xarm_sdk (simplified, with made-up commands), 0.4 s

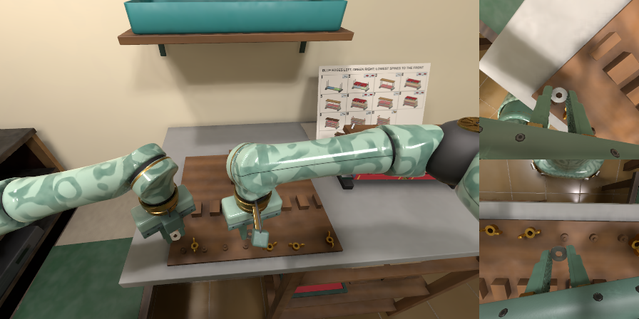R 401 -23 62, 0 0 -100, -32 95 0, 22. L 401 153 52, -1 1 -100, 60 -80 -1, 21. Base. Head 0 42. Camera 160 1 503, 74 0 -67, 0 -100 0
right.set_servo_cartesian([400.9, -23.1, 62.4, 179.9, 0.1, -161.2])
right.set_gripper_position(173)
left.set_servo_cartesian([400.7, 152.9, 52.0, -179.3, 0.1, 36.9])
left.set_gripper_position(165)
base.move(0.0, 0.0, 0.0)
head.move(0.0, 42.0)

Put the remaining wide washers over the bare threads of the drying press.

right.set_servo_cartesian([461.5, -96.2, 129.3, 180.0, -0.3, -134.4])
right.set_gripper_position(3)
left.set_servo_cartesian([461.5, 125.3, 121.0, -179.2, 0.2, 59.3])
left.set_gripper_position(0)
base.move(0.0, 0.1, 0.0)
